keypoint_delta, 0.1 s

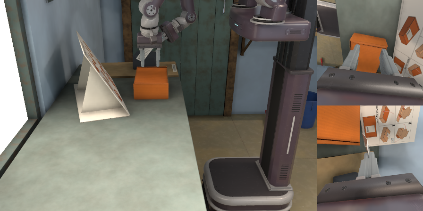R -27 392 1559, -78 52 -35, -48 -85 -21, 0. L -37 395 1259, 0 99 14, -100 0 -1, 50. Base. Camera 574, 0 42 91, 100 1 0

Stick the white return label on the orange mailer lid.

R514504427483494539487502544 L500500499
